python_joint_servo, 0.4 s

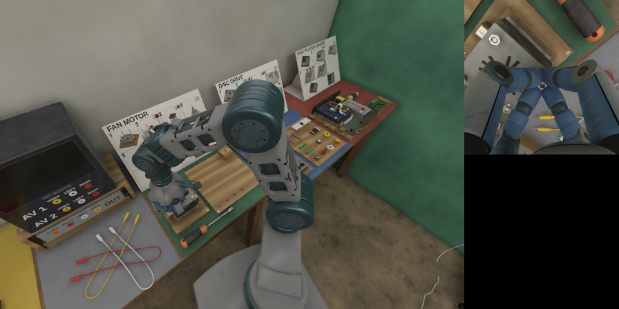R joints 34 -90 17 114 0 50 -53, 395 195 923, 0 0 -100, -31 95 0, 6, tips 0 -12 157, 13 0 157, 0 14 157, -13 0 157. Torso joints 591. Base. Camera 13 134 1561, 62 -24 -75, -37 -93 0
arm.servo_j([0.599, -1.569, 0.291, 1.988, 0.002, 0.867, -0.920])
arm.gripper.move(0.006)
arm.move_thumb(0.000, -0.012, 0.157)
arm.move_index(0.013, 0.000, 0.157)
arm.move_middle(0.000, 0.014, 0.157)
arm.move_ring(-0.013, 0.000, 0.157)
torso.move(0.591)
base.move(0.000, 0.000, 0.000)

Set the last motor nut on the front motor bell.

arm.servo_j([0.604, -1.571, 0.293, 1.995, 0.001, 0.855, -0.922])
arm.gripper.move(0.000)
arm.move_thumb(0.000, -0.008, 0.156)
arm.move_index(0.008, 0.000, 0.155)
arm.move_middle(0.000, 0.008, 0.155)
arm.move_ring(-0.009, 0.000, 0.155)
